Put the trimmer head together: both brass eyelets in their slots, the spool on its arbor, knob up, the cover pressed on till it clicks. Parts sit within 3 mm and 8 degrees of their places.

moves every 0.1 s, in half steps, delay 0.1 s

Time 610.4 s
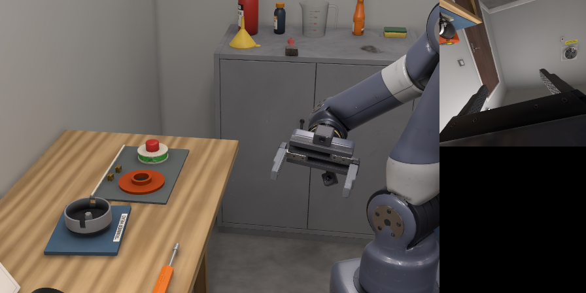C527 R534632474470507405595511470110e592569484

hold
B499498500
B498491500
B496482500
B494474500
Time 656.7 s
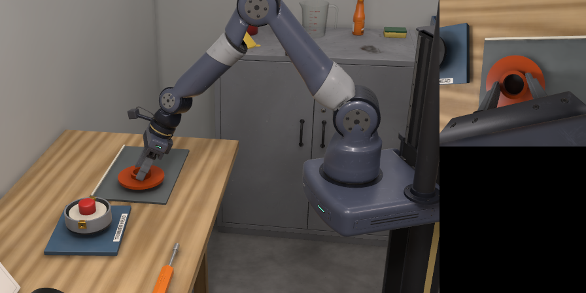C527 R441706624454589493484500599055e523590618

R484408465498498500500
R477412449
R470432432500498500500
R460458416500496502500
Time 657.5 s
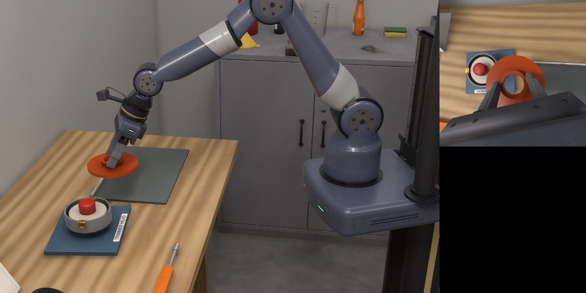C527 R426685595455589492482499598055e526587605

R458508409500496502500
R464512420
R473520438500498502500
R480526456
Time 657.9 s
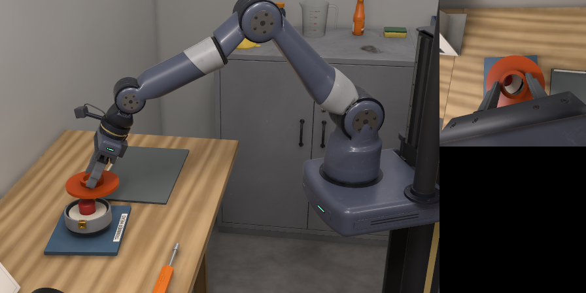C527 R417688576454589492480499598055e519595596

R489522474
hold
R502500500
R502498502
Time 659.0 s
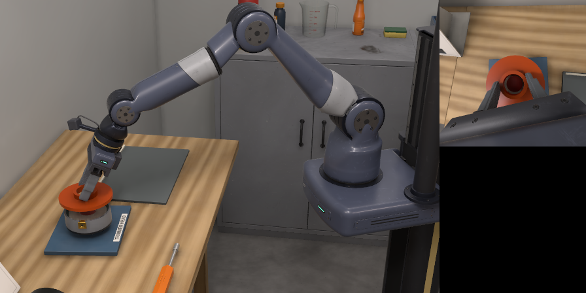C527 R415692571454588492480499598055e515600592

R502512500
R502526498500500498500
R502532498
R502526500
R502520500
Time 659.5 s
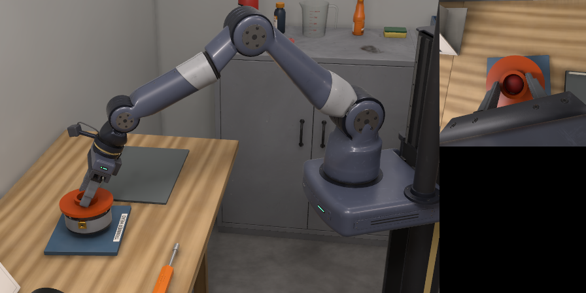C527 R415697570455589492480499598055e513602591

R502514500
R504510503
R502506502
hold
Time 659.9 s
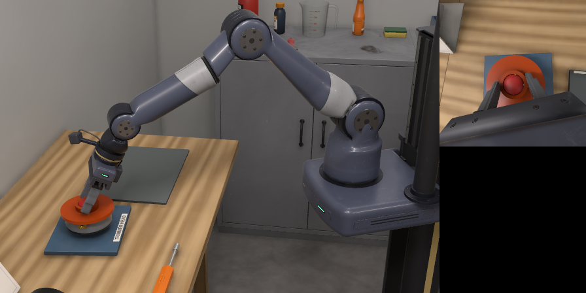C527 R415701570454589492480499598055e512603591

hold
R500510500
R498516500
R498524500
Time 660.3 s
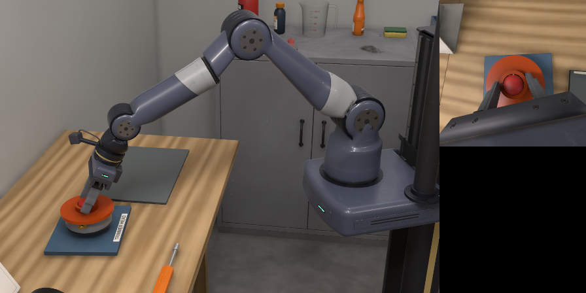C527 R414701570454589492480499598055e512604591

R496530501
R496534501
R494532499
hold
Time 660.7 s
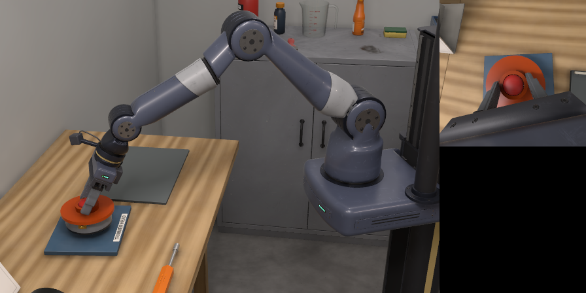C527 R414701570454588491479499598055e511604591

hold
R498524502
R500514502
R502504502
R502496500
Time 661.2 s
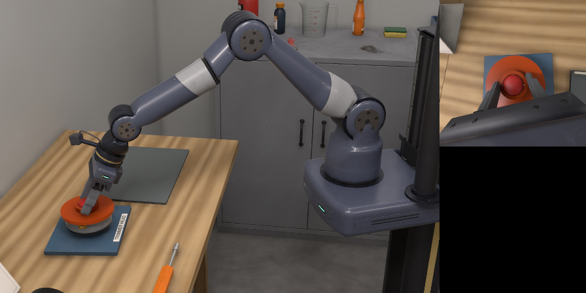C527 R414701570454588491479499598055e511604591

R504494501
R504492501
hold
hold
R502494502
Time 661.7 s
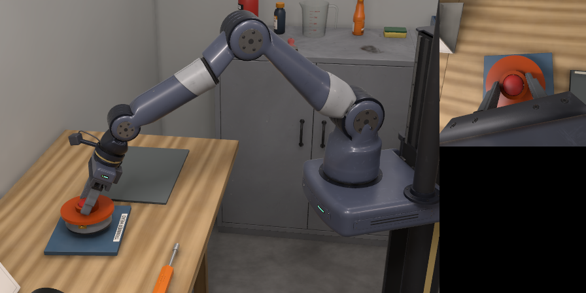C527 R414701570455589491479499598055e512604591

R502498502500500500519
hold
R502500500
hold
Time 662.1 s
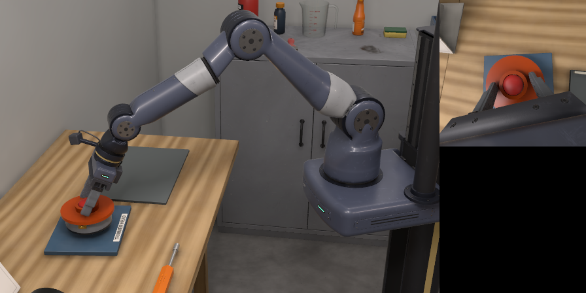C527 R414701570455589491479499598073e512604591

R502496500
R509474504
R519452506
R533436508
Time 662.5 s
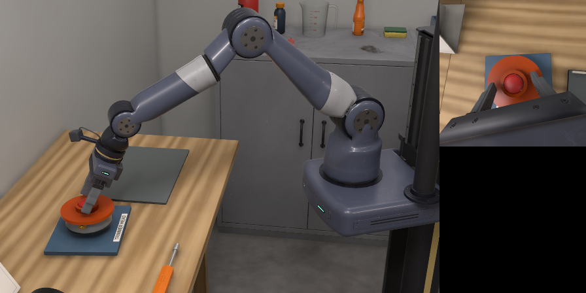C527 R416698571455589491479499598074e513602591

R543430510
R552428514
R558434515
R551450511
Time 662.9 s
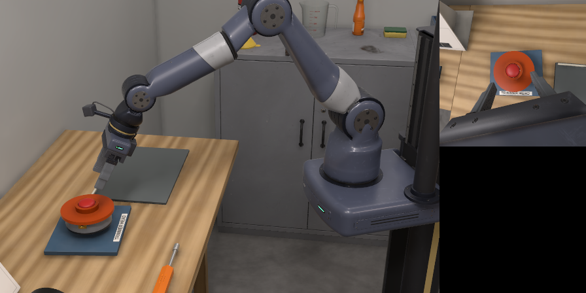C527 R427681573454589491479499598074e527588595

R535466508
R517482505
hold
hold
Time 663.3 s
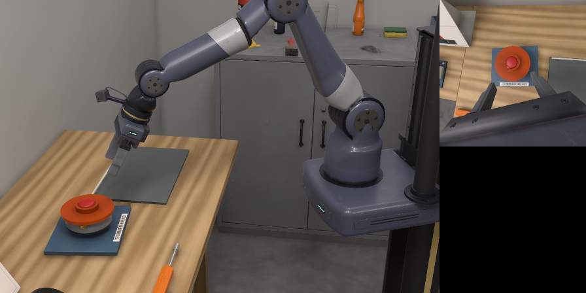C527 R432676574454589491479499598074e532584596

hold
hold
hold
hold
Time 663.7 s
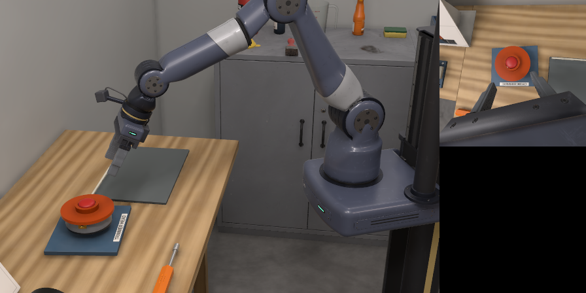C527 R431677574455589492479499598074e532584596

hold
hold
hold
hold
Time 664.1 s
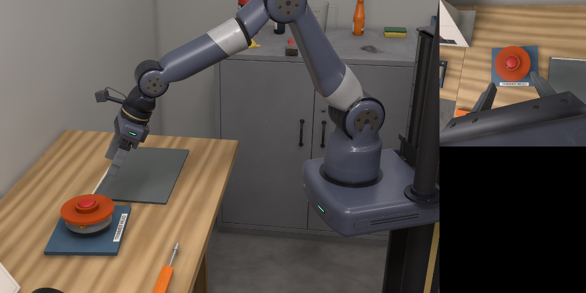C527 R431677574455589492479499598074e532584596

done
